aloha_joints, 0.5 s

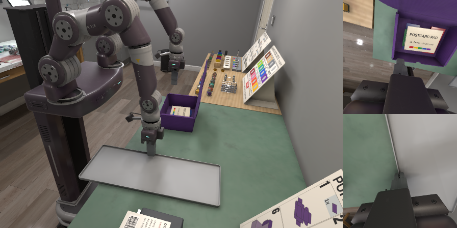R joints 1 30 30 108 0 11 0, 386 -197 17, 1 0 -100, -1 -100 0, 3. L joints 0 14 19 113 -1 35 1, 395 189 156, 0 1 -100, 0 -100 -1, 0. Torso joints 691. Base. Camera 563 -820 574, -15 85 -51, 98 20 5
[-0.005, 0.243, 0.324, 1.972, -0.015, 0.606, 0.021, 0.00, 0.025, 0.526, 0.528, 1.889, -0.008, 0.186, -0.006, 0.03, 0.691, 0.000, 0.000, 0.000]

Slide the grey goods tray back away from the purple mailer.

[-0.005, 0.244, 0.324, 1.971, -0.015, 0.607, 0.022, 0.00, 0.027, 0.575, 0.492, 1.811, -0.005, 0.252, -0.010, 0.00, 0.691, 0.000, 0.000, 0.000]
